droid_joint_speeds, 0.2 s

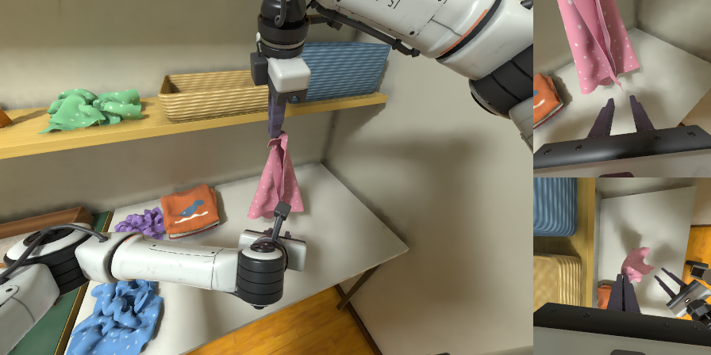R joints 114 26 -82 89 -88 102 150, 521 -113 1198, 34 -5 -94, -94 -7 -34, 2. L joints 70 7 -94 116 -155 89 85, 417 -107 935, 63 -29 -72, -42 -91 0, 36. Torso joints 398. Base. Head -12 40. Camera 153 -18 1376, 75 -16 -64, -21 -98 0

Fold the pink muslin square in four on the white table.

[0.00, 0.00, 0.00, 0.00, 0.00, 0.00, 0.00, 0.99, 0.02, -0.01, 0.03, -0.12, 0.03, -0.09, -0.06, 0.72, 0.000, 0.000, 0.000, 0.00, 0.00, 0.00]
